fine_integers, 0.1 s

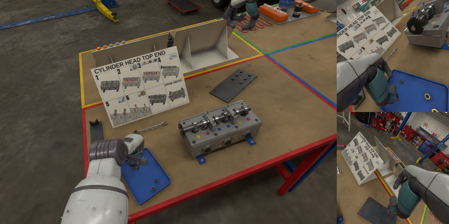R 797 -257 364, -1 0 -100, 98 20 -1, 13, tips 24 35 134, 26 82 135, 9 55 92. L 736 335 52, -2 2 -100, -73 68 3, 13, tips 24 -34 133, 26 -80 135, 9 -54 93. Base. Camera 309 426 752, 58 -35 -73, -60 -80 -9
79683,-25725,36413,-19914,-24272,90,1324,2354,3464,13352,2589,8201,13547,851,5454,9237,73584,33487,5152,12425,-28702,-419,1277,2400,-3375,13332,2607,-7951,13534,870,-5434,9289,0,0,0

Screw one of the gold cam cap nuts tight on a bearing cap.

79672,-25717,36421,-19912,-24272,89,1335,2360,3422,13352,2546,8267,13540,852,5466,9196,73994,33307,4751,12841,-28629,-156,1151,2400,-3475,13232,2607,-7851,13434,770,-5433,9300,5,2,-1
